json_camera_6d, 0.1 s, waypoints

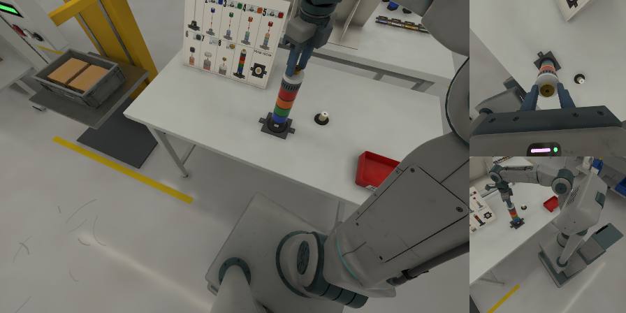R 165 -239 489, 0 45 89, 79 -55 28, 38. Base. Head 33 63. Camera 1364, 0 -46 -89
{"arm": {"position": [0.165, -0.239, 0.489], "rotation": [-0.615, -0.705, 0.354, 0.789, -0.547, 0.280], "gripper": 0.038}, "base": [0.000, 0.000, 0.000], "head": [0.575, 1.097]}

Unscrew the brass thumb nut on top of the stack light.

{"arm": {"position": [0.166, -0.238, 0.489], "rotation": [0.053, -0.890, 0.452, 0.999, 0.052, -0.015], "gripper": 0.038}, "base": [0.000, 0.000, 0.000], "head": [0.575, 1.097]}
